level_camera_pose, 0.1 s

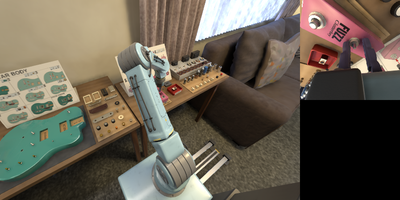R 68 580 643, -1 100 -1, -99 -1 15, 23. Camera 1447, 0 73 68, 100 0 0
R517645411499600499401499515023

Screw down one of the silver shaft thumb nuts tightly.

R517645411499600499401499515030
